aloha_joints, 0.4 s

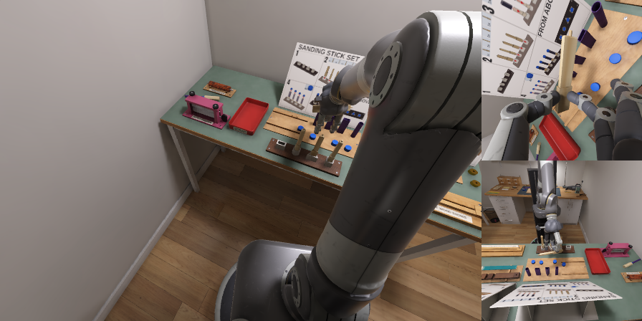R joints -6 15 -16 114 22 14 139, 698 -81 174, 63 -6 -77, -77 -14 -62, 11, tips 0 -15 172, 30 97 176, 0 20 178, -30 97 176. Torso joints 712. Base. Camera 12 166 714, 57 8 -82, 13 -99 0
[-0.104, 0.268, -0.273, 1.995, 0.379, 0.250, 2.427, 0.08, 0.000, -0.015, 0.172, 0.030, 0.097, 0.176, 0.000, 0.020, 0.178, -0.030, 0.097, 0.176, 0.712, 0.000, 0.000, 0.000]

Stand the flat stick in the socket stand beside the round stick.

[0.165, 0.189, 0.072, 2.160, 0.490, -0.103, 2.336, 0.00, 0.000, 0.000, 0.166, 0.030, 0.097, 0.176, 0.000, -0.023, 0.151, -0.030, 0.096, 0.176, 0.712, 0.000, 0.000, 0.000]
